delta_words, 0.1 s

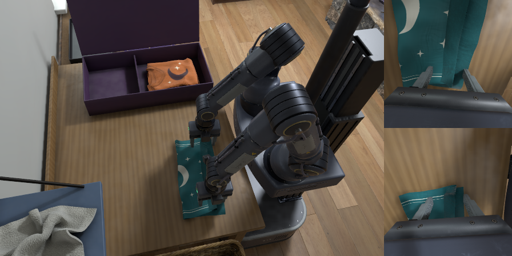R 75 1026 646, 0 100 0, 99 0 11, 70. L 101 1026 413, 0 100 0, 98 0 19, 70. Base. Camera 1040, 3 82 57, 100 -3 0

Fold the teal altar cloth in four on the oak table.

R right 2 down 3 tipright 1 close 1 L right 2 down 3 tipright 1 B500500500
